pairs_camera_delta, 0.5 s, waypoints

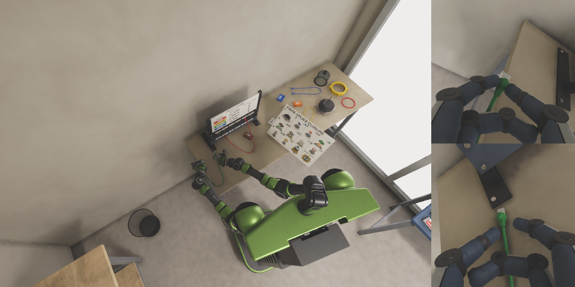R 15 98 1811, -35 -23 91, 94 -5 35, 0, tips 0 -12 146, 12 21 146, -12 -22 97. L -139 151 1765, -29 -28 91, 63 -77 -3, 0, tips 0 10 146, 12 -13 147, -12 22 97. Base. Camera 2552, -5 -44 -89

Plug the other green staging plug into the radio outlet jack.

R: position x=-19 y=-11 z=+30 rotation rx=-1.3 ry=+5.5 rz=+8.7 thumb thumb_x=+0 thumb_y=+1 thumb_z=+1 index index_x=+0 index_y=+0 index_z=+0 middle middle_x=+0 middle_y=+0 middle_z=-1 | L: position x=+0 y=+0 z=+0 thumb thumb_x=+0 thumb_y=-10 thumb_z=-4 index index_x=+0 index_y=+16 index_z=-7 middle middle_x=+0 middle_y=+0 middle_z=+0 | base forward=+0 left=+0 turn_left=+0.0
